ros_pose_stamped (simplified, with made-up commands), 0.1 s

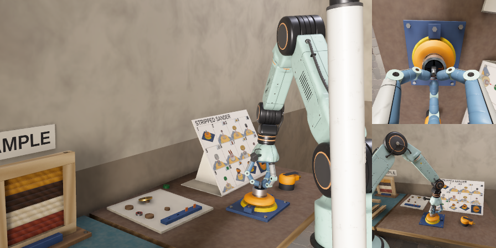R 322 -337 922, 0 6 -100, 88 -48 -3, 12, tips 0 -15 133, 12 7 133, -11 6 132. Base. Camera -204 850 1365, 57 -80 -18, -81 -59 3
pose: {position: {x: 0.3215, y: -0.3372, z: 0.9224}, orientation: {x: -0.859, y: -0.511, z: -0.014, w: 0.028}}
gripper: {position: 0.0121}
thumb: {thumb_x: 0.0000, thumb_y: -0.0153, thumb_z: 0.1326}
index: {index_x: 0.0123, index_y: 0.0072, index_z: 0.1330}
middle: {middle_x: -0.0108, middle_y: 0.0065, middle_z: 0.1319}
base: {forward: 0.0000, left: 0.0000, turn_left: 0.000}

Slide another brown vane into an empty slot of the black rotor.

gripper: {position: 0.0162}
thumb: {thumb_x: 0.0000, thumb_y: -0.0159, thumb_z: 0.1326}
index: {index_x: 0.0147, index_y: 0.0083, index_z: 0.1332}
middle: {middle_x: -0.0132, middle_y: 0.0082, middle_z: 0.1321}
base: {forward: 0.0002, left: 0.0001, turn_left: 0.000}
